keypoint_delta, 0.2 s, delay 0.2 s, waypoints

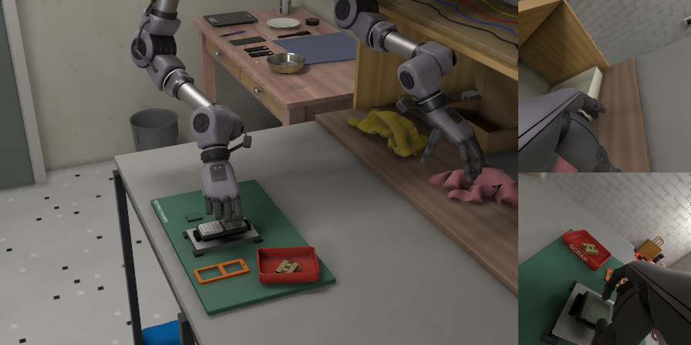R -71 840 1311, 2 100 -4, 23 -4 -97, 16, tips 15 24 108, 23 66 109, 5 44 74, -11 40 66, -27 38 59. L 420 749 1390, 0 100 -1, -77 1 64, 96, tips 15 12 123, 26 -105 124, 5 -106 125, -16 -106 122, -40 -102 103. Base. Camera 890, 0 48 88, 100 1 0

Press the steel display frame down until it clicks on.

R497513503503501497501501506t500501500i500501501m500499500r500500501l500499499 L500500500 B500500500
